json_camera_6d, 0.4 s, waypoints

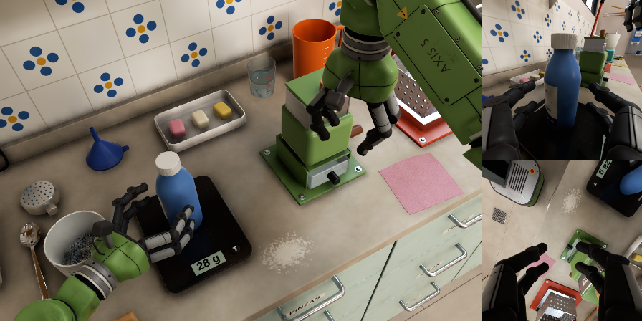R 164 -42 623, 6 65 75, -84 -38 40, 44, tips 18 -30 146, 18 30 146, -18 30 147, -18 -30 146. L -133 82 717, 52 -60 61, 86 35 -38, 82, tips 19 49 147, 18 -49 147, -18 -49 147, -18 49 146. Camera 694, -7 -65 -75
{"right": {"position": [0.164, -0.042, 0.623], "rotation": [-0.542, 0.656, -0.525, -0.838, -0.376, 0.396], "gripper": 0.044, "thumb": [0.018, -0.030, 0.146], "index": [0.018, 0.030, 0.146], "middle": [-0.018, 0.030, 0.147], "ring": [-0.018, -0.030, 0.146]}, "left": {"position": [-0.133, 0.082, 0.717], "rotation": [-0.018, -0.723, -0.690, 0.856, 0.346, -0.384], "gripper": 0.082, "thumb": [0.019, 0.049, 0.147], "index": [0.018, -0.049, 0.147], "middle": [-0.018, -0.049, 0.147], "ring": [-0.018, 0.049, 0.146]}}

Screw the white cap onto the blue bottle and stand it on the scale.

{"right": {"position": [0.164, -0.042, 0.622], "rotation": [-0.542, 0.656, -0.525, -0.838, -0.376, 0.395], "gripper": 0.044, "thumb": [0.018, -0.030, 0.146], "index": [0.018, 0.030, 0.146], "middle": [-0.018, 0.029, 0.147], "ring": [-0.018, -0.030, 0.146]}, "left": {"position": [-0.169, 0.101, 0.652], "rotation": [-0.019, -0.722, -0.692, 0.855, 0.347, -0.386], "gripper": 0.083, "thumb": [0.019, 0.049, 0.147], "index": [0.018, -0.050, 0.147], "middle": [-0.018, -0.049, 0.147], "ring": [-0.018, 0.050, 0.146]}}
